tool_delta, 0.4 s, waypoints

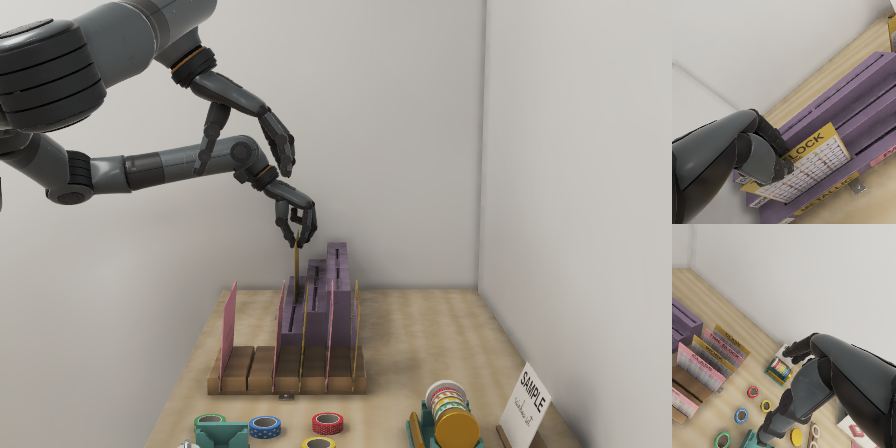R -131 127 1128, 0 100 0, 100 0 8, 96, tips 17 -13 122, 29 106 123, 6 107 125, -18 107 121. L -83 349 1686, 5 100 0, -100 5 2, 0, tips 17 -39 123, 24 -53 125, 6 -53 124, -14 -43 57. Camera 502, 0 18 98, 100 0 0

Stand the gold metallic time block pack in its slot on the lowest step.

R500500500 L495501506499503499500t501487495i499509496m500506497r500500500
